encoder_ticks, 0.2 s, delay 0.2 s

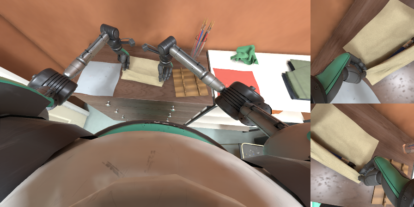R joints 48 6 -60 70 37 -89 59, 454 38 190, -51 7 -86, 85 -11 -52, 0, tips 14 40 125, 22 51 126, 4 52 125, -13 48 122, -28 50 109. L joints 41 32 -37 69 44 -85 9, 504 277 186, -52 8 -85, -84 12 53, 0, tips 16 -43 123, 24 -54 125, 6 -53 124, -10 -43 56, -22 -42 51. Torso joints 355. Base. Head 9 66. Camera 72 9 720, 38 6 -92, 15 -99 0
2596,2112,1360,2841,2466,1036,2716,0,14,40,125,22,51,126,4,52,125,-13,48,122,-28,50,109,2513,2416,1626,2836,2553,1080,2145,0,16,-43,123,24,-54,125,6,-53,124,-10,-43,56,-22,-42,51,355,0,0,2048,2146,2797

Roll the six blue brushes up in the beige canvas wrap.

2596,2112,1360,2841,2466,1036,2716,26,15,26,124,21,68,125,4,68,125,-13,66,122,-28,69,109,2513,2416,1626,2836,2553,1080,2145,27,15,-25,124,23,-67,126,6,-67,125,-10,-40,66,-21,-39,58,355,0,0,2048,2144,2796
